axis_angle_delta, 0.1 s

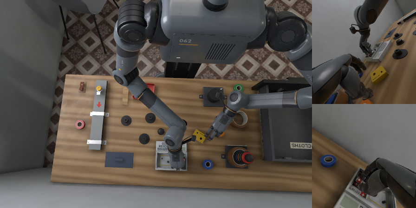R 490 -11 49, -1 16 -99, 100 6 0, 8, tips 17 35 124, 25 59 124, 6 59 124, -14 43 57. L 335 142 72, 34 -14 -93, -80 49 -36, 58, tips 17 -10 123, 27 -84 125, 6 -84 125, -13 -40 67. Base. Camera 449 -138 1129, -22 -1 -97, -5 100 0

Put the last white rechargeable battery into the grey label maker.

right position: 0.0 0.0 -0.2; rotation: -1.00 -0.05 0.00 4.5; gripper: 0.0; thumb: 0.1 0.9 -0.3; index: -0.1 -0.6 -0.2; middle: 0.0 -0.4 -0.2; ring: 0.0 0.0 0.0
left position: 0.0 0.0 0.0; gripper: 5.7; thumb: 0.0 0.1 0.0; index: 0.0 0.0 0.0; middle: 0.0 0.0 0.0; ring: 0.0 0.0 0.0
base: 0.0 0.0 0.0
